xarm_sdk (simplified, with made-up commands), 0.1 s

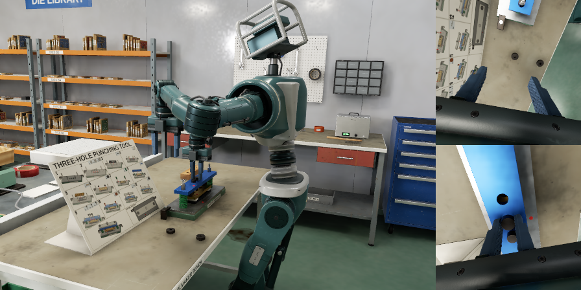R 303 79 117, 0 1 -100, -100 2 0, 21. L 311 329 271, 0 0 -100, -100 2 0, 68. Base. Camera -254 1420 561, 32 -92 -21, -94 -34 2
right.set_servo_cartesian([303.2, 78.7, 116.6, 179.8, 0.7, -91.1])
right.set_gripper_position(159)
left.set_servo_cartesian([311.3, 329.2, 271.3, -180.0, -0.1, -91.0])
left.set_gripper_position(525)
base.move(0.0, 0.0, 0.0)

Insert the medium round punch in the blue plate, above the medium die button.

right.set_servo_cartesian([303.1, 77.7, 114.3, 179.8, 0.6, -91.1])
right.set_gripper_position(0)
left.set_servo_cartesian([311.2, 329.2, 271.3, -180.0, -0.2, -91.0])
